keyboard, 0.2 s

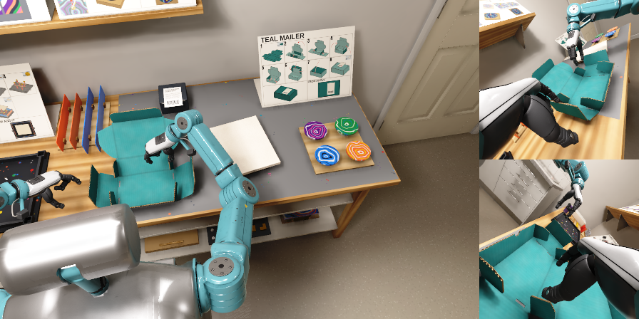R -284 956 671, -13 99 6, -98 -12 -18, 35, tips 16 10 125, 16 77 126, 6 44 74. L -549 934 527, 27 96 9, -45 21 -87, 48, tips 15 -3 125, 15 -91 126, 6 -43 74. Base. Camera 1887, 0 82 58, 100 0 0

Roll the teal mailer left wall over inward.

R> d3 r1 w5 i1 q2 j3 x12 thumb 0 4 0 index 0 -1 0 L> d4 f7 s3 q1 x11 index 0 -1 0 middle 0 -1 0
